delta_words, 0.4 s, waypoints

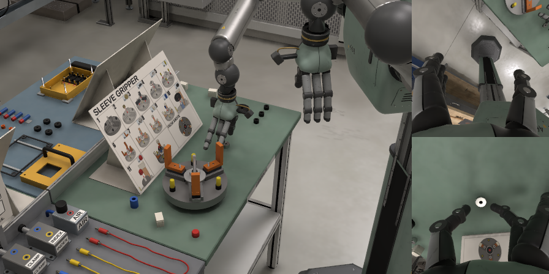R 61 1069 1485, 1 100 1, -50 1 -87, 37, tips 0 -28 145, 23 102 129, 0 26 146, -23 100 131. L 233 679 1091, 0 100 0, -14 0 99, 126, tips 0 76 145, 23 -74 147, 0 -74 147, -23 -74 147. Base. Camera 1119, 0 59 81, 100 1 0

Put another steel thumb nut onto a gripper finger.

R left 1 down 25 tipnear 1 tipleft 1 open 1t500500500i500500500m500500500r500503497 L right 0 tipaway 0 B500500500
